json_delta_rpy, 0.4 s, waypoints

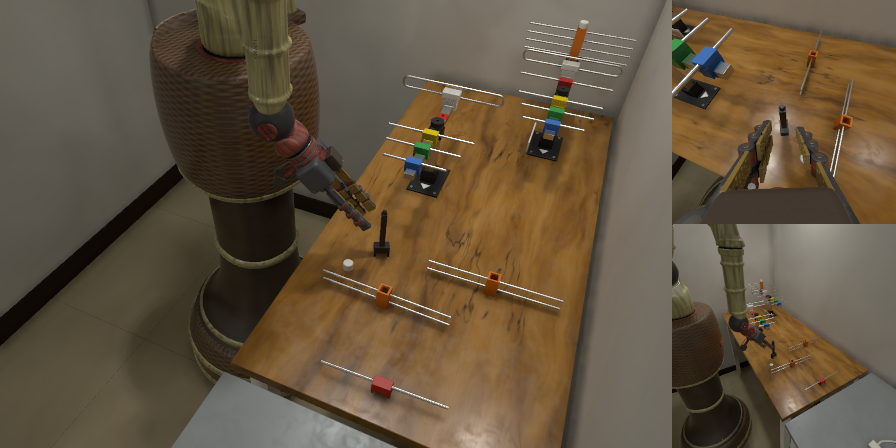R 454 -30 117, 43 42 -80, 70 -72 -1, 38. Base. Camera 1010 -637 851, -53 51 -68, 69 72 0

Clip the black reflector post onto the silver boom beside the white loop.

{"arm": {"position": {"x": 20.3, "y": 19.8, "z": -39.1}, "rotation": {"roll": -0.3, "pitch": -0.2, "yaw": 1.8}}, "base": {"forward": 0.0, "left": 0.1, "turn_left": 0.0}}
